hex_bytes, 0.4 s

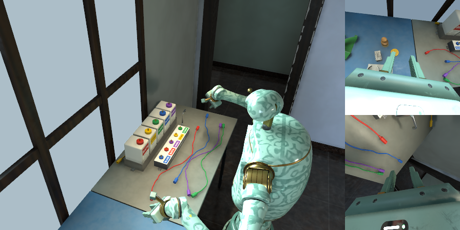R 267 1100 1674, -15 79 60, -56 -56 60, 38. L -86 1082 798, -60 68 43, 58 0 81, 38. Base. Camera 1346, 1 58 81, 100 -1 0

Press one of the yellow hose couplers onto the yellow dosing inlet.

8027FF7FB800800800A787FE7FC7FF800800800A7888765F846
